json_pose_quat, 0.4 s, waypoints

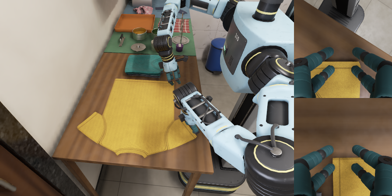R 309 -86 42, -34 0 -94, 0 100 -1, 30, tips 19 -23 131, 19 23 131, -19 23 131, -19 -23 131. L 231 194 42, -29 -18 -94, -53 85 0, 30, tips 19 23 131, 19 -23 131, -19 -23 131, -19 23 131. Base. Camera 370 644 658, 9 -68 -72, -99 -11 -2
{"right": {"position": [0.309, -0.086, 0.042], "rotation": [0.174, -0.002, -0.985, 0.003], "gripper": 0.030, "thumb": [0.019, -0.023, 0.131], "index": [0.019, 0.023, 0.131], "middle": [-0.019, 0.023, 0.131], "ring": [-0.019, -0.023, 0.131]}, "left": {"position": [0.231, 0.194, 0.042], "rotation": [0.168, 0.269, -0.947, 0.048], "gripper": 0.030, "thumb": [0.019, 0.023, 0.131], "index": [0.019, -0.023, 0.131], "middle": [-0.019, -0.023, 0.131], "ring": [-0.019, 0.023, 0.131]}, "base": [0.000, 0.000, 0.000]}

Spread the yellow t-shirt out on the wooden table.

{"right": {"position": [0.305, -0.080, 0.022], "index": [0.019, 0.023, 0.132], "middle": [-0.019, 0.023, 0.132], "ring": [-0.019, -0.023, 0.132]}, "left": {"position": [0.227, 0.199, 0.023], "thumb": [0.019, 0.023, 0.130], "index": [0.019, -0.023, 0.132], "middle": [-0.019, -0.023, 0.132]}}
